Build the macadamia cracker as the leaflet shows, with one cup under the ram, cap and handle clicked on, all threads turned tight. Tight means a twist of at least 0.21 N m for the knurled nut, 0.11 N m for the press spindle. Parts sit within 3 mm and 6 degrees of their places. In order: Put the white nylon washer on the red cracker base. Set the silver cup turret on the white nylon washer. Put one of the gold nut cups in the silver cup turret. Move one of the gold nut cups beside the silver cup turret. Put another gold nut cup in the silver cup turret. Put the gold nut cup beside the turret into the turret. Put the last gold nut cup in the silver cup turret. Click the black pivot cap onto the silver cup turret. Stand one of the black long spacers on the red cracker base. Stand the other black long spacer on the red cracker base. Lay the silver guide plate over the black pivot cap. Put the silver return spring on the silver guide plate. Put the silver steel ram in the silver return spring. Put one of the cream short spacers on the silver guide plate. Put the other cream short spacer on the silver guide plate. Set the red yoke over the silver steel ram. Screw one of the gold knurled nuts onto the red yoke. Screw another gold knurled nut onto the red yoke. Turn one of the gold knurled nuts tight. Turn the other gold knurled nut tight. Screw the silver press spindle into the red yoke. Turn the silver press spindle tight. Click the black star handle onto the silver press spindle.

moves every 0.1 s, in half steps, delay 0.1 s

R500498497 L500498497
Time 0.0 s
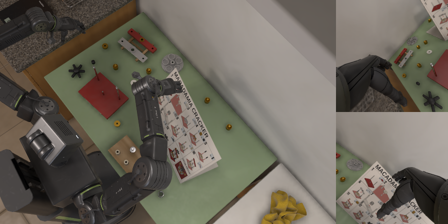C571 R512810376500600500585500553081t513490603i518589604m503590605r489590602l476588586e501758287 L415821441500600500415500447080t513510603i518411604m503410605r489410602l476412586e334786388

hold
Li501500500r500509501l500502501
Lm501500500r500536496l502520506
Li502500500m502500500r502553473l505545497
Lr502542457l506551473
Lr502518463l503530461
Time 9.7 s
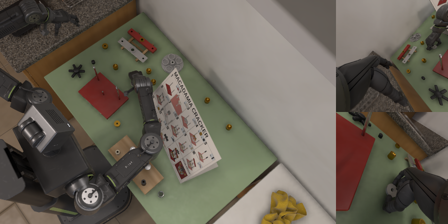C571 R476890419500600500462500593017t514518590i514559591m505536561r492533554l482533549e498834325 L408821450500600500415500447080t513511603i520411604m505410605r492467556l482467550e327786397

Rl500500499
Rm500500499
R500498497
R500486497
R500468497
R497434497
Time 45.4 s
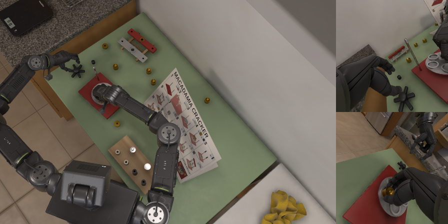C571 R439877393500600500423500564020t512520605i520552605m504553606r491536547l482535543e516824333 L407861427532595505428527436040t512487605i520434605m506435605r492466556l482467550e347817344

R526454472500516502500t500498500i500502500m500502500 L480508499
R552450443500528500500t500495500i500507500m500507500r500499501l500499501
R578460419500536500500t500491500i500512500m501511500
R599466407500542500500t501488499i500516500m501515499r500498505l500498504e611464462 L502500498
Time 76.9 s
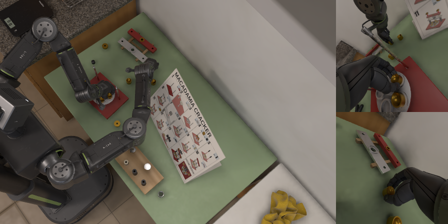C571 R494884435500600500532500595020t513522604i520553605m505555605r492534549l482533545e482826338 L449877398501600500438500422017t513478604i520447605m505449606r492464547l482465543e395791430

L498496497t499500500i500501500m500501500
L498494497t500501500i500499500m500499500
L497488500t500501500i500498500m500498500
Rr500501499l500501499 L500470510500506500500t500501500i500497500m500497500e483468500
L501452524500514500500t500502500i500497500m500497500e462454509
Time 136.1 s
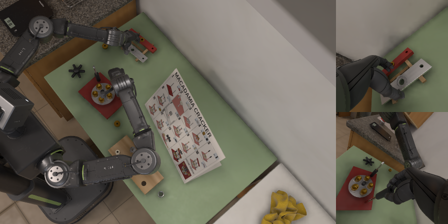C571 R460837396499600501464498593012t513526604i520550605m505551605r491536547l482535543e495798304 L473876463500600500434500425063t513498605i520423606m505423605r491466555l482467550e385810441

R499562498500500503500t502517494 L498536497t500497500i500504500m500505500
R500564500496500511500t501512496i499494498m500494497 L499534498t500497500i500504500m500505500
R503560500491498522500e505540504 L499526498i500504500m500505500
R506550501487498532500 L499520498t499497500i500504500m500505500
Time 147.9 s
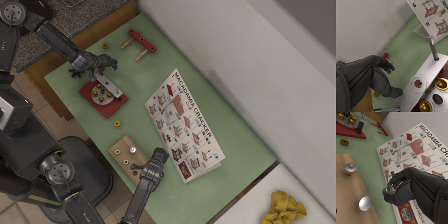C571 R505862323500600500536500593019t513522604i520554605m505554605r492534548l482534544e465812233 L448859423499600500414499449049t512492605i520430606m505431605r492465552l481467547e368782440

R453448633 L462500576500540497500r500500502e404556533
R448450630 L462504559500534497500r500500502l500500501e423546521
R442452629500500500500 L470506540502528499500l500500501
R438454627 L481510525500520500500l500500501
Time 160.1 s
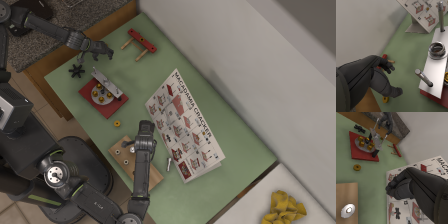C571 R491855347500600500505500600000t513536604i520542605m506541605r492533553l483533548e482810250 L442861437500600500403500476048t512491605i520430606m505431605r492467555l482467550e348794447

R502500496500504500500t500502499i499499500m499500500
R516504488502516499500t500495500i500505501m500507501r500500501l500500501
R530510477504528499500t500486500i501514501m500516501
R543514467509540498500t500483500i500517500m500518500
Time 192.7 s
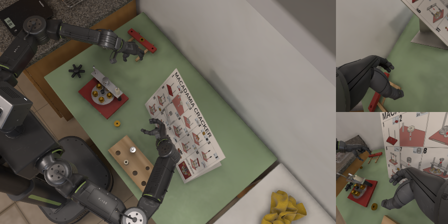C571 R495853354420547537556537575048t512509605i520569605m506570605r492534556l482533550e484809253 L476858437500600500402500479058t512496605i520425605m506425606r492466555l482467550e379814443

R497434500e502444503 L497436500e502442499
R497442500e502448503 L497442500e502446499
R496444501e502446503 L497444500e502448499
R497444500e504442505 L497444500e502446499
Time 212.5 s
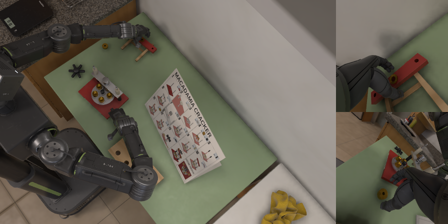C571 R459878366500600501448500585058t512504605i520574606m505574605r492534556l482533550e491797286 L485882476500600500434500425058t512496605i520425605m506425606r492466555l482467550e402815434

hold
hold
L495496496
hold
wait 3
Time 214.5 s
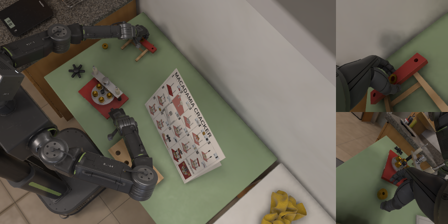C571 R459878366500600500448500585058t512504605i520574606m505574605r492534556l482533550e491797286 L485883476500600500434500425028t513483605i520442606m506442606r492466555l482467550e402815434

Lt501491498i499505498m499508497r500500499l501500499
Lt501482495i499509497m499511496r500500497l501500498
Lt502477493i498512496m499513495
Ll501500498
L495486496r500500498l501500498
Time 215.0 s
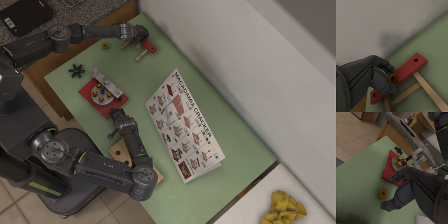C571 R459878366500600501448500585058t512504605i520574606m505574605r492534556l482533550e491797286 L485883476500600500434500425025t513481604i520443605m505443605r492466553l482467548e401815435

L491468492t502478493i499512497r500500498
L483452471r500500498l500500498
L466438438499502498500
L448432409r500500498l500500498e423464577
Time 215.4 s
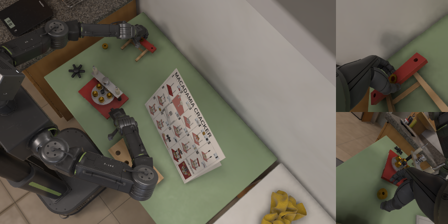C571 R459878366500600500448500585058t512504605i520574606m505574605r492534556l482533550e491797286 L484879474500600500434500425024t513481605i520443605m505443605r492466551l483467546e398814438

L438432392e428466564
L434432387500502500500e442468549
L434434387t501477493r500499498l500499499e452474536
L435430388e466468528
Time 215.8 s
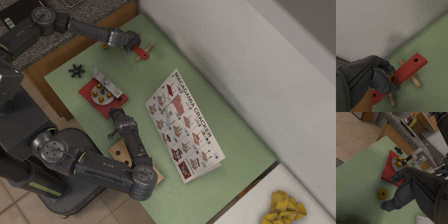C571 R458878366500600500448500585058t512504605i520574606m505574605r492534556l482533550e491797286 L475869457501600501433501426024t513481605i520444606m505444605r492467549l482467544e386809450

L435428388e481448522
L436426390e495424516
L435428391e509400508
Re501502504 L435430391e516388501
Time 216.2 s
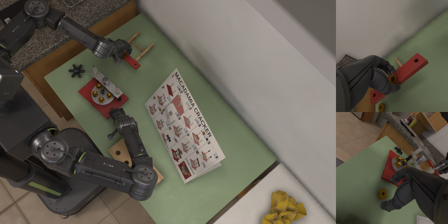C571 R459878366500600500448500585058t512504605i520574606m505574605r492534556l482533550e491797286 L466858439501600501433502426024t512481605i520444605m505444605r492466548l482466543e381802454

L433430392e522380489
L433430395e527374477
L434432397e531370464
L440438408e530376457
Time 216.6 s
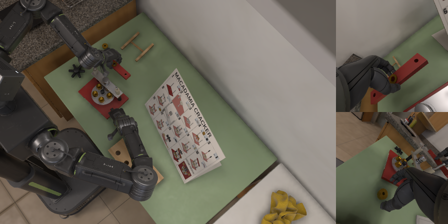C571 R459878366500600500447500585058t512504605i520574606m505574605r492534556l482533550e491798285 L455848422502600500432501426024t512481605i520444605m505444606r492466548l482466543e384784454

L447450420e528396454
L460470440e523424460
L474492462e519454468
L485504481e514476479
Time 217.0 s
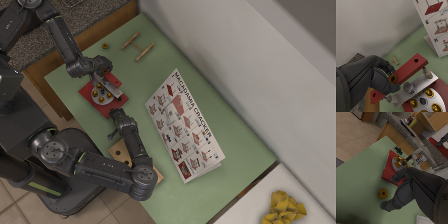C571 R459878366500600500448500585058t512504605i520574606m505574605r492534556l482533550e491797286 L448841410501600500432501426024t512481605i520444605m505444606r492466548l482466543e388766447

Le507490490
L496500498
hold
hold
hold
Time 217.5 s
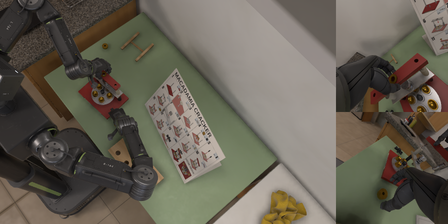C571 R459878366500600500448500585058t512504605i520574606m505574605r492534556l482533550e491797286 L447843408500600500433500426024t512481605i520444605m505444606r492466548l482466543e390763445

hold
hold
L497496500
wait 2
L498498501e502492493
Le504486489
L500502503e506484485
L498504501e508484484
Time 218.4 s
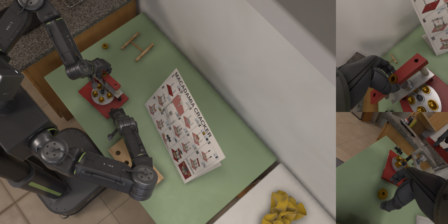C571 R459878366500600500448500585058t512504605i520574606m505574605r492534556l482533550e491797286 L447843408500600500433500426024t512481605i520444605m505444606r492466548l482466543e391763444

L497508500e508488487
L497506500500500500500e508488487
L497506500e508488487
L497504500e508484484
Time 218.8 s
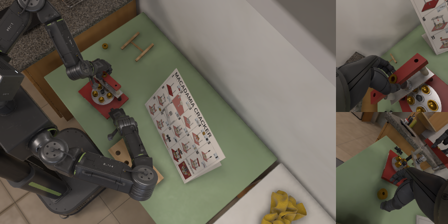C571 R459878366500600500448500585058t512504605i520574606m505574605r492534556l482533550e491797286 L447845408500600500433500426024t512481605i520444605m505444606r492466548l482466543e392760442

L497502500i498512496m500511496r500499499l500499499e506488488
Le504492492
hold
hold
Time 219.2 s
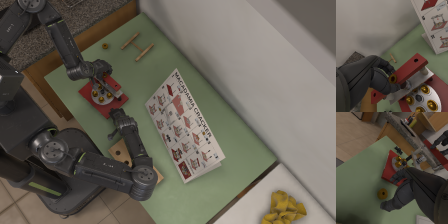C571 R459878366500600501448500585058t512504605i520574606m505574605r492534556l482533550e491797286 L447846408500600500433500426024t512481605i519444605m505443606r492465547l482465543e393758440

hold
L496502501502500503500
L494508499505498504500
L494514499
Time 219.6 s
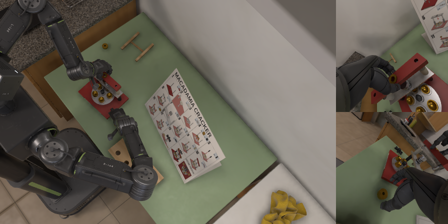C571 R459878366500600500448500585058t512504605i520574606m505574605r492534556l482533550e491797286 L447846408499600501433500426024t512481605i519444605m505443606r492465547l482465542e393758440

L496514498
L497508500
hold
hold
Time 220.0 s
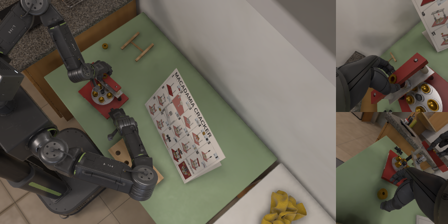C571 R459878366500600501448500585058t512504605i520574606m505574605r492534556l482533550e491797286 L447848408499600503433501426024t512481604i519444605m505443606r492465547l482465542e395760439

hold
L497496500
L499492498
L500492500502500499500
hold
L497498500
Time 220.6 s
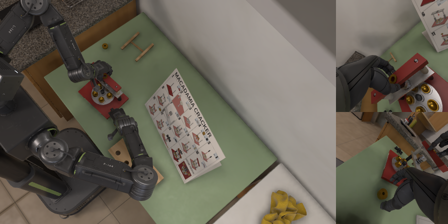C571 R459878366500600500448500585058t512504605i520574606m505574605r492534556l482533550e491797286 L447848408498600503433501426024t512481605i519444605m505443606r492465547l482465542e395760439

L497504500
hold
L497502500
hold
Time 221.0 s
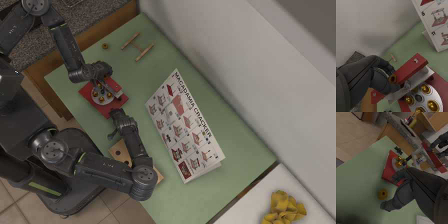C571 R459878366500600501448500585058t512504605i520574606m505574605r492534556l482533550e491797286 L447849408499600503433502426024t512481605i519444605m505443606r492465547l482465542e396760438

Lt503477492r499499500
hold
hold
R496508498t500504500i500496500m500495500 L497504500
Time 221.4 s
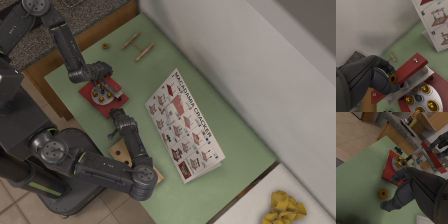C571 R459878366500600501448500585058t512504605i520574606m505574605r492534556l482533550e491797286 L447849408499600503433502426024t512481604i519444605m505443606r491464547l482465542e396761438

R496520498 L497512500
R496530498t500504500i500496500m500495500 L497516500
R497532500t500504500i500496500m500495500 L496512501
R497530500i500495500m500495500 L496506501
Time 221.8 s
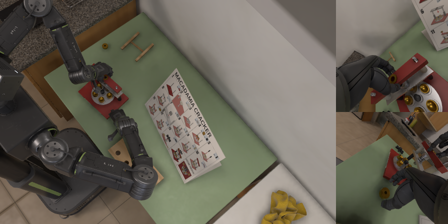C571 R458881366500600501448500585049t512508605i520570606m505569605r492534556l482533550e491798287 L448852408499600503433502426024t512481604i519444605m505443606r491464547l482465542e397762438

R497524500t500504500i500495500m500495500
R497518500t500504500i500495500m500495500
R497512500t500504500i500494500m500495500
Rt500504500i500494500m500495500
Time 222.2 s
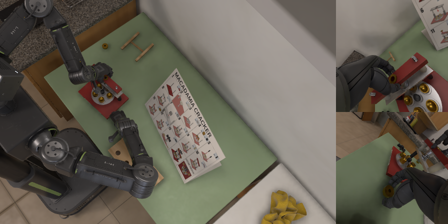C571 R459885366500600500448500585038t512513605i520564606m505562605r492534556l482533550e492800288 L447852408499600503433502426024t512481604i519444605m505443606r491464547l482465542e397763439

Rt500504500i500494500m500495500
Rt500505500i500494500m500494500
Rt500505500i500494500m500494500
Rt500505500i500494500m500494500
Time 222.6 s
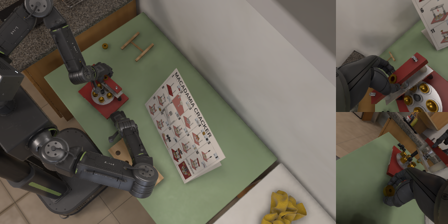C571 R459886366500600501448500585026t512517605i520556606m505556606r492534556l482533550e492801288 L447852408499600503433502426024t512481604i519444605m505443606r491464547l482465542e397763439

Rt500505499i500497499m500498499
Rt501514497i499494498m500495497r500500498l500500499
Rt502522493i498491496m500491495l501500498
R497496500498498501500t502524492i498489496m500490495r500500497 L497502500t501488497i499506498m500506498
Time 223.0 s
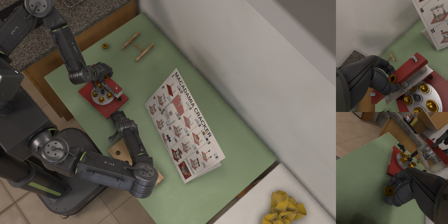C571 R459886366500600501448500585023t512519605i520554606m505554605r492534555l482533549e492801288 L447852408499600503433502426024t512481604i519444605m505443606r491464547l482465542e397763439

R497488500500490500500t502524492i498487496m499488495l501500498 L497500500t501500500i500501500m500501500
R498478501499480498500t502519495i498488497m499490497r500500498l501500498e502492503 L497498500t500501500i500499500m500499500
R498464501499468498500t501516496i498490497m500492497r500500498l500500498e501490502 L497494500t500501500i500498500m500498500e498492497
R495452504500460500500r500500498l500500498e502486503 L497480502t500501500i500498500m500498500e492482499
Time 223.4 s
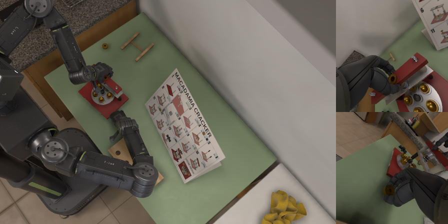C571 R459884366501600500442500582022t513520604i520555606m504554605r492534552l483533547e492800289 L447852408499600503433502426028t512483604i520442605m506442606r491464547l482465542e397763439

R492438506500456500500t501518495i499489497m500492497r500500498l500500498 L496456505500502500500t500502500i500497500m500497500e478466501
R487422515501454502500t502521494m500491497r500500498 L501436524499508498500t500507500i500492500m500492500r500501503l500501501e455458517
R481404525500452500500t502523493i498488496m500490496r500500498l500501498 L505428556497518500500t500511500i500488500m500487499l500501504e425456534
R478390537498450501500t502523492m500489495r500501498 L508438590497528500500t500510500i500488500m500488499r501502504
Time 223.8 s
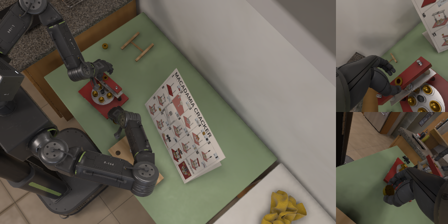C571 R458874367500600500424500565022t513520605i521554606m505554605r492533549l482533545e492797289 L448846410499600503432502427039t512487604i520436605m506436606r491465549l482466543e394759439

R479386551500450500500i498487495 L508460617497534500500r500501504l501501505e392502570
R487388565498452501500i498487496l500501499 L502492629497538500500r500501504e386548584
R495396576500452500500 L494522630499540498500r500500504l501500503e389580585
R504406585500452500500t502523493r499501499 L481544627499540498500r500500502e390596576
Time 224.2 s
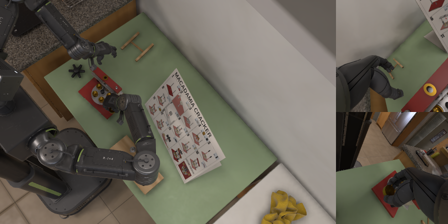C571 R455856375500600500409500542021t513520604i520554606m506553605r492534548l482534543e494791298 L449840428499600501419500441056t512495604i520426605m506426605r492466554l482467549e378757449

R509418588500452500500 L472554625499538498500r500500501l500500501e393596561
R514432585500452500500e493472613 L463556623499536498500e398588545
R514448575500452500500e487478608 L458554623499534498500e406578531
R514466558500454500500e483482593 L457556618500532497500e427564520
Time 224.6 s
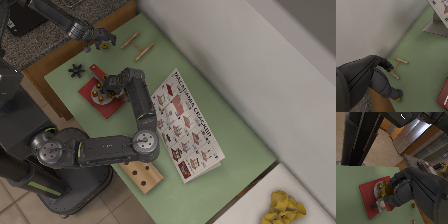C571 R457843389500600500401500516021t513520604i520554606m506553605r491535547l482534543e495786315 L445848449499600500408499460057t512496604i520426605m506426605r492466555l482467550e360772460

R508486537500454500500e484484578 L461566610500528497500e444564512
R505502519500458500500e485482559 L469584589502524499500e475558507
R502510506502464499500e485478547 L479600559502518499500
R500510500502472499500e488482534 L489604531502512499500
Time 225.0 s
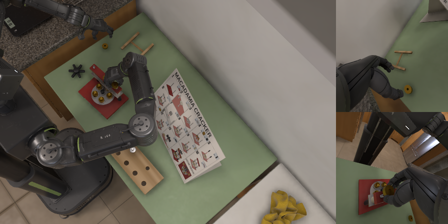C571 R459841396500600500400500490021t513520604i520554606m506553605r491535547l482534543e492783328 L439860466500600499403500475057t512496604i520426605m506426605r492466555l482467550e349782463

R500508497502482499500e491484524 L494594512502508499500
R500504497500488500500e493490518 L498574501
L498552497
L499530496500502500500
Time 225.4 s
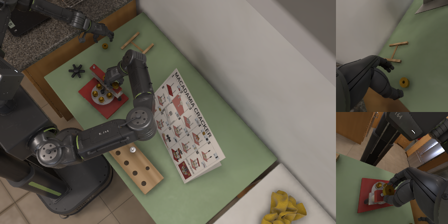C571 R459843396500600500402500480021t513520604i520554606m506553605r491535547l482534543e491780333 L438875469500600500402500479057t512496604i520426605m506426605r492466555l482467550e352790463

L499514496
hold
hold
hold
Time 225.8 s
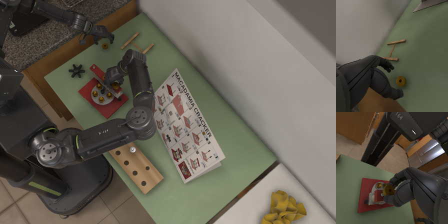C571 R459843396500600500402500479021t513520604i520554606m506553605r491535547l482534543e490780333 L438878469500600500402500480057t512496604i520426605m506426605r492466555l482467550e353792463

hold
hold
R499498496 L500498497
R501498494 L502498496
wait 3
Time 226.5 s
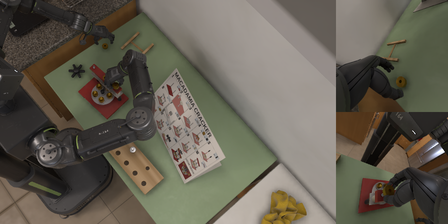C571 R459843396500600500402500479021t513520604i520554606m506553605r491535547l482534543e491780333 L439878469500600500402500480057t512496604i520426605m506426605r492466555l482467550e353792463

hold
R500502500
hold
R502506499
R502508499
R500512497
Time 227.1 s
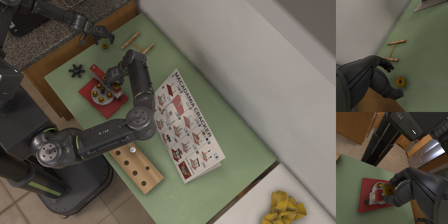C571 R459843396500600500402500479021t513520604i520554606m506553605r491535547l482534543e491780333 L439878469500600500402500480057t512496604i520426605m506426605r492466555l482467550e353792463

R500512497
R499512498t502517496i499490497m499493497r500501499l500501500
R499508498
Ri499491497r500501500
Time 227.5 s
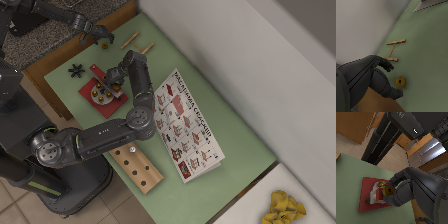C571 R460845396500600500402500479022t513519604i520554606m506553605r491535547l482535543e491781333 L439878469500600500402500480057t512496604i520426605m506426605r492466555l482467550e353792463

Rm500493498
hold
hold
R500504497t501516496m499494497 L499508496t500494500i500504500m500505500
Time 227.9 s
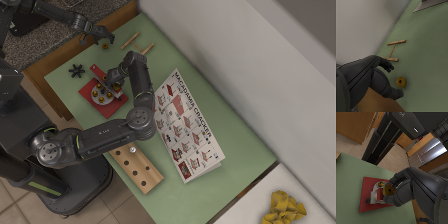C571 R459846396500600500402500479022t513519605i521554606m505553606r491536547l482535543e491782333 L439878469500600500402500480057t512496604i520426605m506426605r492466555l482467550e353792463

R500510497t501515497i498492498 L499518496
Rt501514497m500495498 L499528496i500504500m500505500
Ri499493498 L499532496t500495500i500505500m500505500
Rt502513497 L499530496m500505500
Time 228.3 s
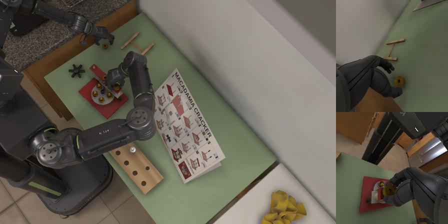C571 R460847396500600500402500479022t513519605i520554606m505554605r491536547l482535543e491783334 L439880468500600500402500480047t512490604i520430605m506431605r492466555l482467550e354794463

R499500496 L499526496t500496500i500505500m500505500
Rt501512497 L499518498t500496500i500505500m500505500
Rt501514497 L500512497t500496500i500505500m500505500
Rt501515496i498491497m500494497 Lt500496500i500505500m500505500
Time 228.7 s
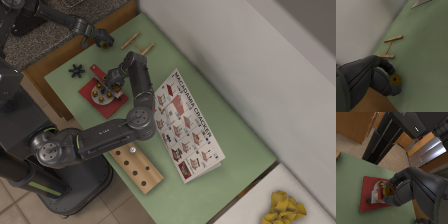C571 R460847396500600500402500479022t513519605i521554606m505554605r491536547l482535543e491783334 L439885468500600499402500480036t512486604i520436606m506437605r492466555l482467550e355797462

Rt502517496m500493497 Lt500496500i500505500m500505500
Lt500496500i500506500m500505500
Lt500496500i500506500m500505500
Lt500501500i500506500m500503500
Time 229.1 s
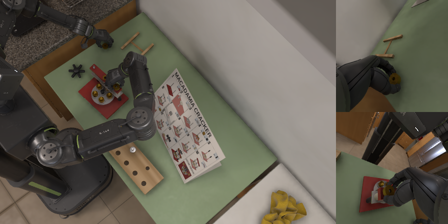C571 R459847396500600500402500479022t513519605i520554606m505553605r491536547l482535543e491783334 L439886468500600499402500480026t512481604i520442606m506443605r492466555l482467550e355798462

Lt500497499i500502499m500501499
L498498497t501490498i500503498m500503498r500500499l500500499
Lt502484496i499505498m499505498r500500497l500500498
L499488496500496500500t502486497l501500498
